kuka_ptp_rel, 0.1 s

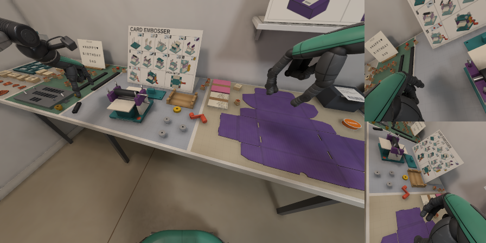R joints 116 82 -67 129 -80 80 -159, 429 -228 233, 0 0 -100, 87 49 0, 36, tips 15 21 124, 24 72 125, 6 72 125, -10 41 66, -21 39 60. L joints 110 62 -86 76 80 -69 19, 655 406 115, -9 0 -100, -99 -7 9, 63, tips 15 6 124, 15 -100 126, 6 -44 74, -10 -40 66, -21 -39 60. Torso joints 149. Base. Head 0 32. Camera 199 0 386, 69 0 -72, 0 -100 0

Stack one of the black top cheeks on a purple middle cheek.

L: PTP_REL {A1 -1.52, A2 1.41, A3 0.14, A4 -0.61, A5 -0.66, A6 2.30, A7 0.26}
L: GRIP(63.7)
